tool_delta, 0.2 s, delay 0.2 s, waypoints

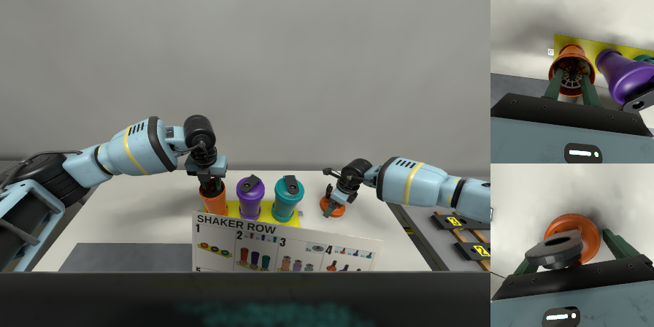R 365 607 359, 0 100 0, 69 0 72, 110. L -111 437 331, 0 100 1, 100 0 -9, 36. Base. Camera 616, 0 71 71, 100 0 0

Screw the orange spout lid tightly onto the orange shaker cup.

R500500500 L500500476500500501500 B500500500
